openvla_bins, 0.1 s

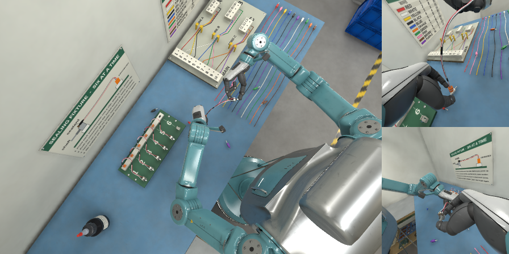R 177 -116 949, 15 94 32, -99 16 -1, 8, tips 16 30 124, 15 62 125, 7 45 62. L 59 -41 1069, 25 17 95, 30 92 -24, 13, tips 15 -27 124, 16 -67 125, 6 -44 74. Base. Camera 1139, 0 -20 -98

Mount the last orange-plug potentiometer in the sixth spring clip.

128 128 128 128 128 128 0 128 128 128 128 128 128 128 128 128 128 129 128 128 128 128 36 128 128 128 128 128 128 128 128 128 128 128 128
